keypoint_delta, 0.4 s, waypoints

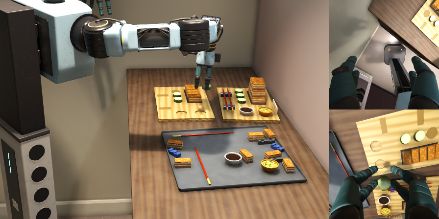R 149 663 1640, -8 100 0, 12 1 99, 26, tips 19 -21 131, 19 21 131, -19 22 131, -19 -22 131. L -265 454 1900, 0 100 0, 65 0 -76, 112, tips 19 66 131, 19 -66 131, -19 -66 131, -19 66 131. Base. Camera 789, 1 43 90, 100 -2 0

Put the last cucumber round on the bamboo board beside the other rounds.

R421536639481501514523500508t500500500i500500500m500493498r500507498 L499500500501500501501500501 B500500500
